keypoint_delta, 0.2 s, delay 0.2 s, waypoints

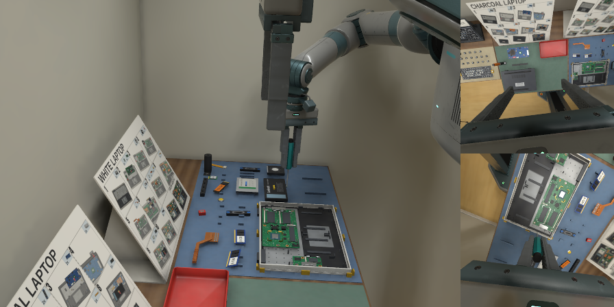R 184 578 1319, 0 100 0, -98 0 -21, 19. L 69 223 714, 0 100 0, 0 0 100, 128. Base. Camera 736, 1 39 92, 100 -3 0

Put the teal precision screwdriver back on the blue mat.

R404486605479499505524499494 L499500500 B500500500
